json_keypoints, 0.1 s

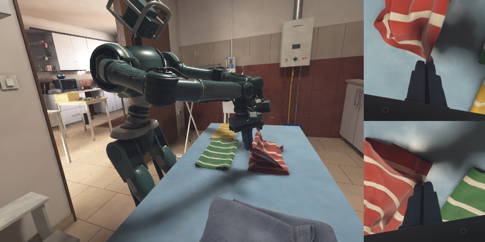R 533 -102 892, 12 2 -99, -81 -58 -11, 2. L 565 143 895, 13 0 -99, -99 11 -13, 2. Base. Camera 574 -763 1172, -40 88 -25, 91 40 -8
{"right": {"points": [518.7, -104.5, 1011.0, 541.4, -95.5, 893.0, 524.0, -108.0, 890.6]}, "left": {"points": [549.5, 143.0, 1014.1, 554.5, 144.6, 893.7, 576.5, 142.3, 896.6]}, "base": [0.0, 0.0, 0.000]}

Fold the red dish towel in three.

{"right": {"points": [521.1, -105.1, 1021.6, 546.3, -98.7, 904.0, 528.8, -108.0, 901.5]}, "left": {"points": [546.0, 142.6, 1024.9, 554.2, 143.3, 904.7, 573.9, 141.9, 907.7]}, "base": [-0.1, 0.2, 0.000]}
